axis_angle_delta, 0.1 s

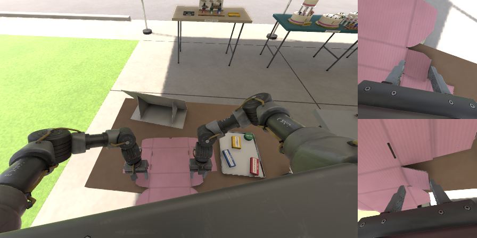R 272 -147 840, -33 10 -94, -15 -99 -5, 58. L 319 167 839, -34 0 -94, 15 99 -5, 57. Base. Head -10 54. Camera 121 -13 1616, 58 -10 -81, -17 -98 0

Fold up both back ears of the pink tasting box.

right position: 0.0 0.1 0.9; rotation: 0.99 -0.09 -0.07 1.2; gripper: 5.6
left position: 0.0 -0.2 0.9; rotation: -0.97 0.24 0.01 1.3; gripper: 5.6
base: 0.0 0.0 0.0
head: 0.1 -0.1
